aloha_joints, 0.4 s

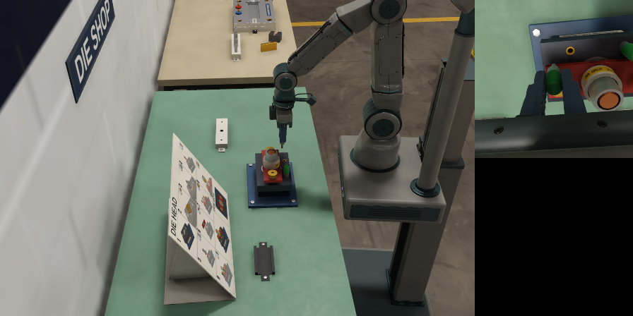R joints 2 1 6 136 -1 43 -1, 373 20 157, 1 -1 -100, -10 99 -1, 16. Torso joints 538. Base. Camera 365 1414 1155, 9 -78 -62, -100 -9 -3
[0.039, 0.014, 0.112, 2.368, -0.017, 0.752, -0.015, 0.15, 0.538, 0.000, 0.000, 0.000]

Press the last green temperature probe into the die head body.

[-0.002, 0.041, 0.149, 2.407, -0.017, 0.689, 0.063, 0.00, 0.538, 0.000, 0.000, 0.000]
